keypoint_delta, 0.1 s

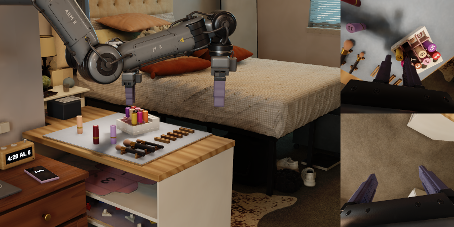R 139 342 1410, 0 100 0, 7 0 100, 94. L -160 508 2037, 1 100 0, 15 0 99, 28. Base. Camera 1460, 0 27 96, 100 0 0

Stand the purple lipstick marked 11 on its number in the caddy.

R498501499 L498501499500499500500499500 B462486475
